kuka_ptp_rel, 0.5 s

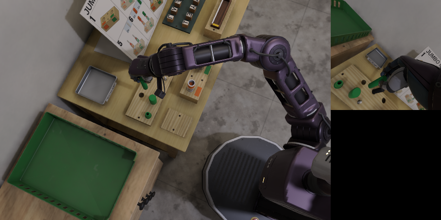R joints 129 22 -115 67 104 -67 38, 619 -87 158, 0 0 -100, 100 8 0, 11, tips 13 27 104, 20 50 106, 5 50 105, -8 34 51, -18 34 46. Torso joints 397. Base. Camera 412 137 920, 13 -21 -97, -91 -41 -3

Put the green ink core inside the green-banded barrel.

PTP_REL {A1 13.18, A2 15.92, A3 -3.34, A4 16.06, A5 2.88, A6 -4.84, A7 -2.09}
GRIP(0.0)
SET_thumb({thumb_x 0.2, thumb_y 1.8, thumb_z -0.3})
SET_index({index_x 0.5, index_y -1.6, index_z -0.8})
SET_little({little_x -0.4, little_y -0.1, little_z -1.1})
